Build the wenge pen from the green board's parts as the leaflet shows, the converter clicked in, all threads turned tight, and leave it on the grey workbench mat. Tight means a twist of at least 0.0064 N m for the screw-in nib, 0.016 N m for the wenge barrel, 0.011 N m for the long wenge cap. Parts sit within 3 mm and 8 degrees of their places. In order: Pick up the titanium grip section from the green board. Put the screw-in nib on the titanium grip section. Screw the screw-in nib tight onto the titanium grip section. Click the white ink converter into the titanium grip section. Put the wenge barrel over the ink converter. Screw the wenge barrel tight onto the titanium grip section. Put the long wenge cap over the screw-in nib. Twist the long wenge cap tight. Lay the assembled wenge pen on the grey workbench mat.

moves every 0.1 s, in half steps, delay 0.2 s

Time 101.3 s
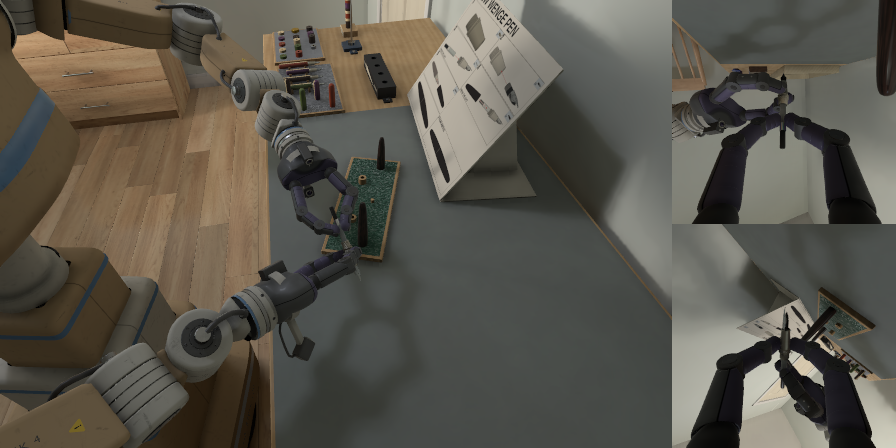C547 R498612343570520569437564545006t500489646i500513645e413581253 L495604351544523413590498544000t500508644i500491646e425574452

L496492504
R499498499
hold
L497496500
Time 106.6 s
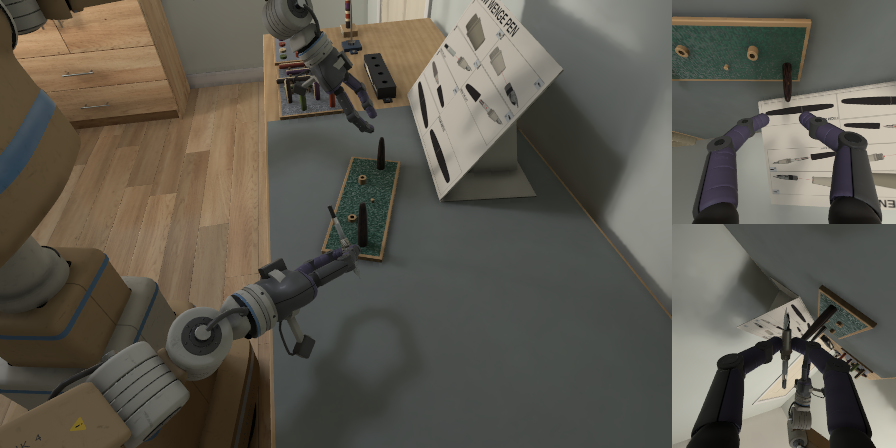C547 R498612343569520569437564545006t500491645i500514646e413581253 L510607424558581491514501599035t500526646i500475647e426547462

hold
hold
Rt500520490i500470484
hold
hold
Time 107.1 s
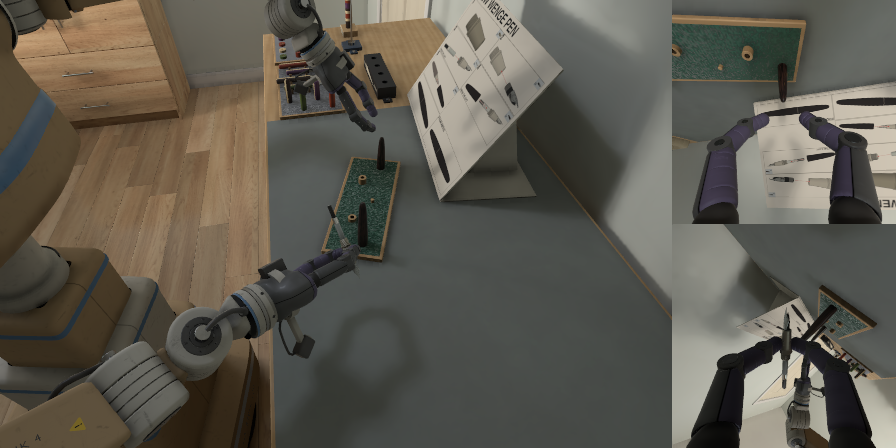C547 R498612343569520569437564545006t500491645i500514646e413581253 L510607424558581492514500599035t500526646i500475647e427547462

hold
L499508499t500499500i500503500
L503522497t500494499i500509498
L508544497t500498500i500503499
L513560498499500499500t500493498i500510497e509530481
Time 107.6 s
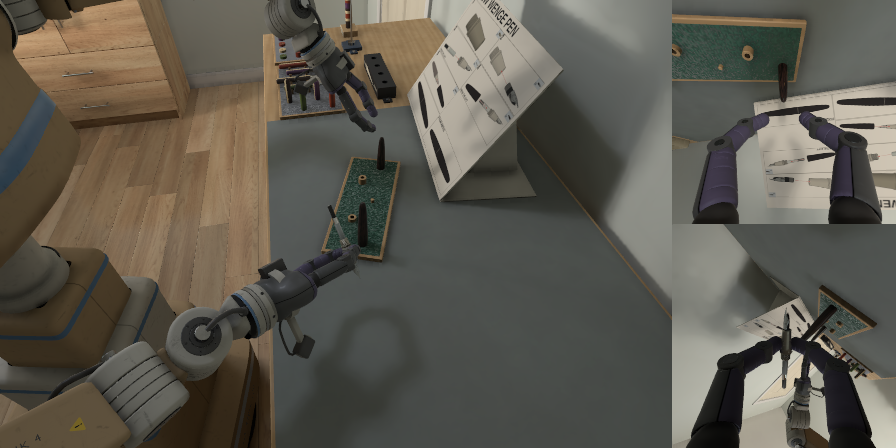C547 R498611343569520569437564545006t500491645i500514646e413581253 L510608424558581492514500599033t500525646i500476647e427548461

L513560498t500499500i500502500e508526483
L511550497t500494499i500509498e508528480
L506538497t500502501i500495502e506526481
L503524497e506516484
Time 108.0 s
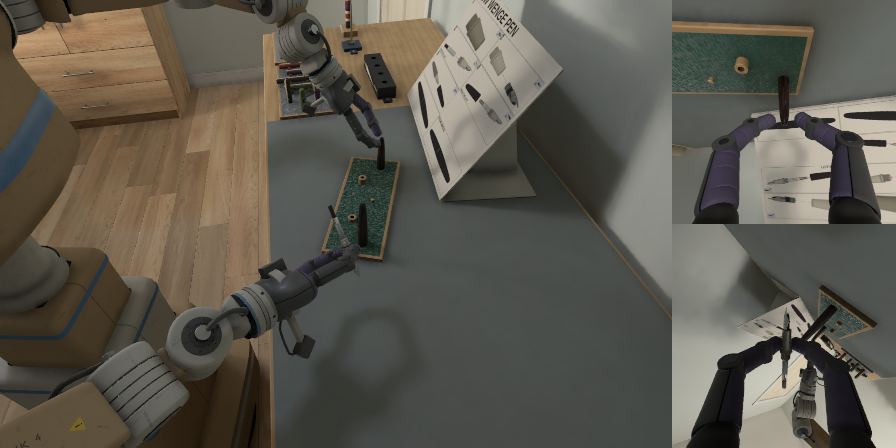C547 R498612343569520569437564545006t500491645i500514646e413581253 L514620423558581492514500599020t500520645i500484645e428553458

L500512500
hold
hold
Rt500519490i500469483
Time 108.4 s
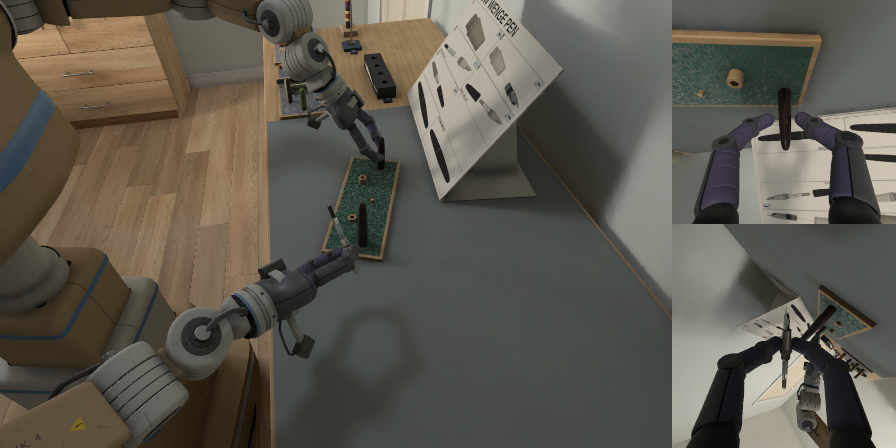C547 R498612343569520569437564545006t500491645i500514646e413581253 L515625423558581492514500599025t500521646i500479646e428555457

Lt500496500i500505500
hold
L497496500500498500500t500496500i500505500
Lt500496500i500505500
L497496500t500496500i500505500
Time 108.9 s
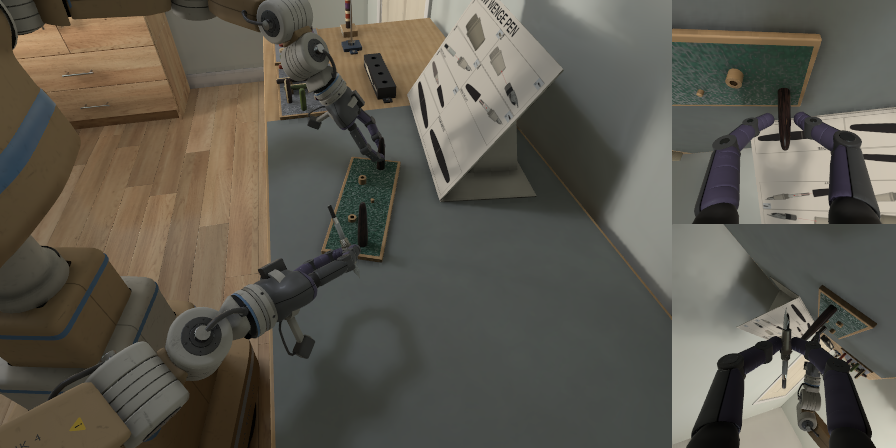C547 R498612343569520569437564545006t500491645i500514646e413581253 L515625423558581492514500599019t500518646i500483647e428555457

Lt500496500i500505500
Lt500496500i500505500
Lt500497499i500507497
L497498500501502501500t500492496i500514493
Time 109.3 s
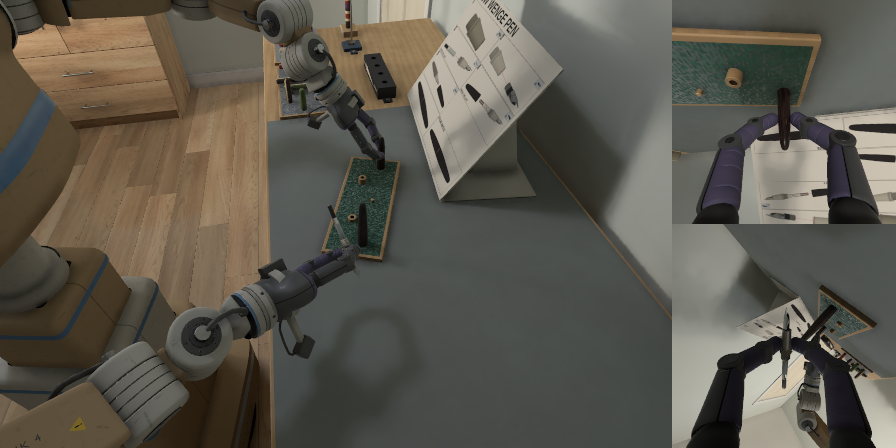C547 R498612343569520569437564545006t500491645i500514646e413581253 L515625423558581492513500599011t500514646i500487647e428555457

Lt500488494i500520490
L497496500i500518491
L497488500t500488495i500518492
L497476500
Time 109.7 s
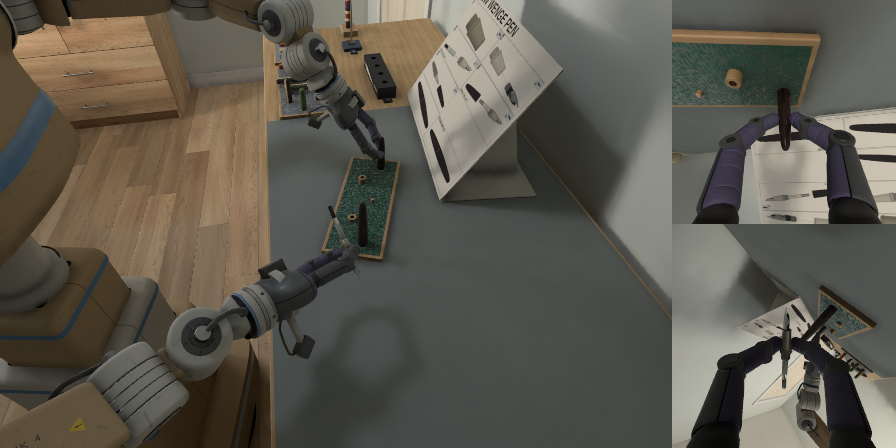C547 R498612343569520569437564545006t500491645i500514646e413581253 L515625423557582492514500599009t500513645i500488646e428555457

L496458499
L496444499
L494432492499500499500
L486432482497504497500
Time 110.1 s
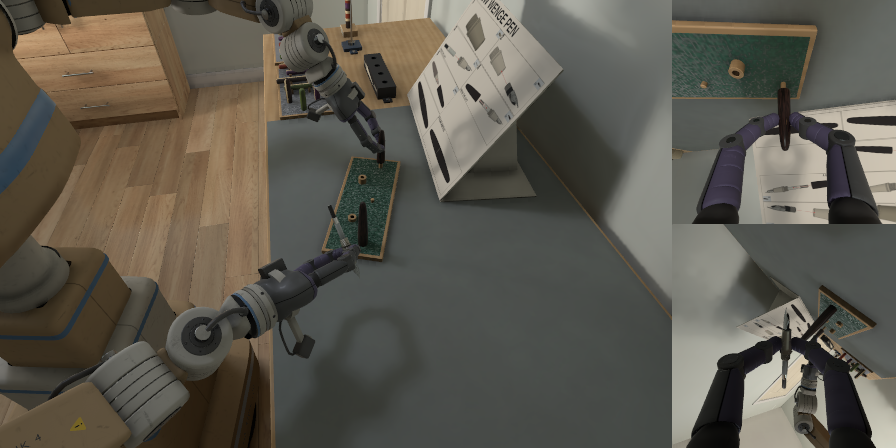C547 R498611343569520569437564545006t500491645i500514646e413581253 L515618423558581492514500599009t500513645i500488646e428551458

L474438460490510491500
L463448442482518484500
L453458430478522480500
L451460426478522480500
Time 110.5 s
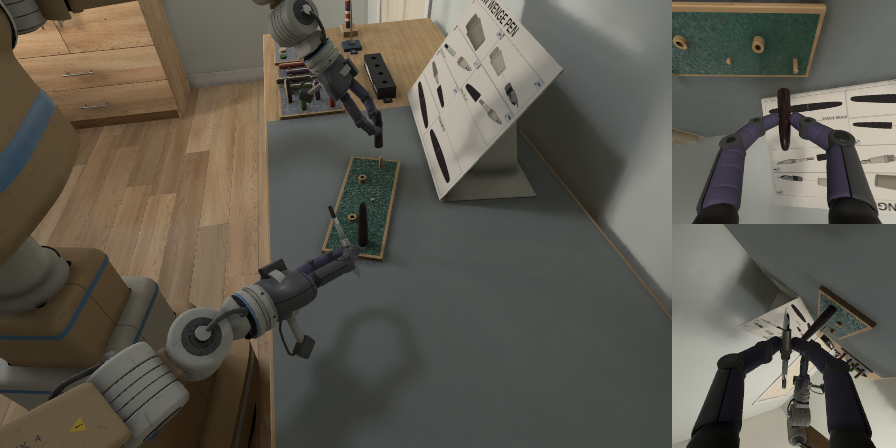C547 R498612343569520569437564545006t500491645i500514646e413581253 L510606416562577483521505598009t500513645i500488646e425548464

L450460419476522478500
L451460420476522478500e479516526
L451462423478522477500
L451462420478522477500
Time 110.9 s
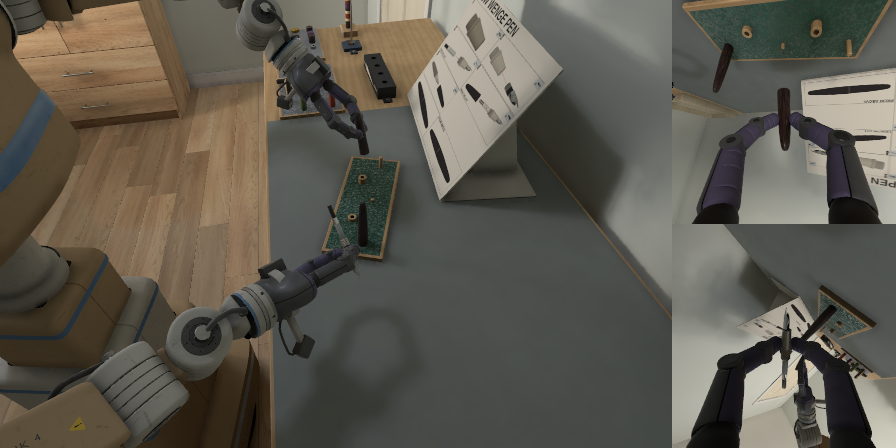C547 R498612343569520569437564545006t500491645i500514646e413581253 L501598400568562462536516592009t500513645i500488646e420552471

L451462420476522476500
L451462420476522476500
Ri500469482 L453462424478520477500
L455464424478520477500
